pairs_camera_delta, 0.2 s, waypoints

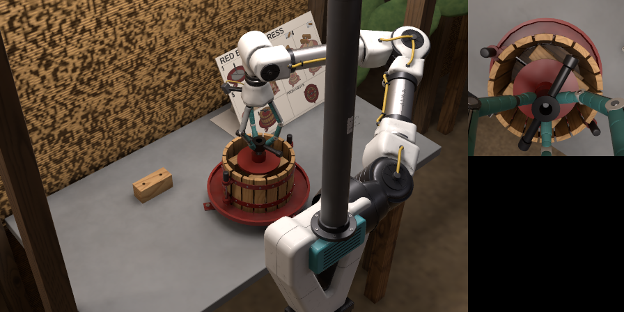R 66 -37 1850, 4 75 66, 68 -51 54, 29, tips 0 -21 198, 17 10 198, -19 12 199. Base. Camera 1422, -1 -75 -66

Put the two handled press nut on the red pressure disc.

position x=+1 y=+2 z=+1 rotation rx=+0.0 ry=+0.1 rz=+0.0 grip=-14 thumb thumb_x=+0 thumb_y=+7 thumb_z=-2 index index_x=-9 index_y=-4 index_z=-3 middle middle_x=+10 middle_y=-7 middle_z=-3 | base forward=+0 left=+0 turn_left=+0.0
